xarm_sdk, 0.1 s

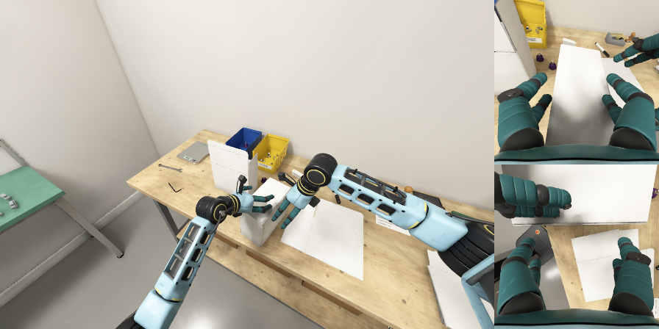R 501 -149 215, 15 18 -97, 77 -64 0, 112, tips 19 -67 131, 19 67 131, -19 66 131, -19 -66 132. L 553 -44 217, 60 -63 -49, -62 -75 21, 84, tips 19 50 131, 19 -50 131, -19 -48 131, -19 50 132. Base. Head 0 40. Camera 140 0 723, 76 0 -64, 0 -100 0
right.set_servo_cartesian([501.0, -148.8, 215.5, 179.9, -13.7, 50.5])
right.set_gripper_position(850)
right.move_thumb(19.1, -66.5, 130.5)
right.move_index(18.6, 66.6, 131.2)
right.move_middle(-18.6, 66.4, 131.1)
right.move_ring(-18.6, -66.3, 131.6)
left.set_servo_cartesian([553.3, -44.1, 216.6, 157.0, -57.8, -19.8])
left.set_gripper_position(636)
left.move_thumb(18.6, 50.2, 131.0)
left.move_index(18.6, -49.6, 131.2)
left.move_middle(-18.6, -47.7, 131.2)
left.move_ring(-18.6, 49.6, 131.6)
base.move(0.0, 0.0, 0.0)
head.move(-0.1, 40.0)

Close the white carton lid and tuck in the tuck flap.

right.set_servo_cartesian([476.0, -178.4, 232.3, 180.4, -23.7, 50.3])
right.move_thumb(19.1, -66.5, 131.5)
right.move_middle(-18.6, 66.7, 131.1)
right.move_ring(-18.6, -65.9, 131.7)
left.set_servo_cartesian([551.5, -45.7, 213.9, 164.1, -58.9, -25.9])
left.move_index(18.6, -49.7, 131.1)
left.move_middle(-18.6, -49.9, 131.0)
left.move_ring(-18.6, 49.9, 130.6)
